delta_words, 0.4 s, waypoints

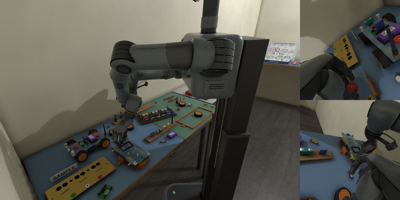R -117 511 930, 0 100 -1, -10 -1 -99, 31, tips 17 14 109, 27 79 110, 6 44 75, -13 40 67. L -174 563 704, -1 100 0, 62 0 78, 26, tips 17 -25 124, 25 -68 125, 6 -68 124, -13 -40 67. Base. Camera 632, -1 42 91, 100 4 0

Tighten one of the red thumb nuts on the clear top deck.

R right 0t500500500i500500501m500500500r500500500 L right 1 down 1 tipaway 0 close 8t500499500i500504500m500509500r500500500
